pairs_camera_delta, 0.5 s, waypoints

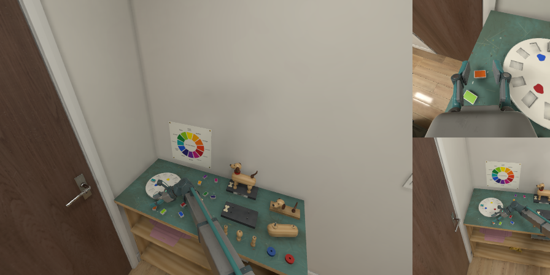R -296 362 1027, -83 45 32, 5 -52 85, 47. Base. Camera 894, 0 -86 -51

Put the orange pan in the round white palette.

position x=+1 y=+33 z=+14 rotation rx=-0.5 ry=-0.2 rz=-0.5 | base forward=+0 left=+0 turn_left=+0.0
